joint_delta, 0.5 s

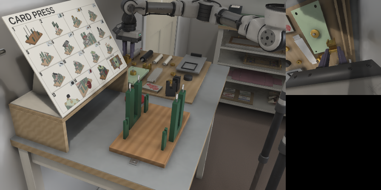R joints 39 93 -88 76 -88 93 -50, 850 -14 99, 1 0 -100, 100 -6 1, 25. Torso joints 618. Base. Camera 357 1095 550, 30 -82 -48, -93 -37 4

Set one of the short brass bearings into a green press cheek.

R534534542715553524683486 B500500500
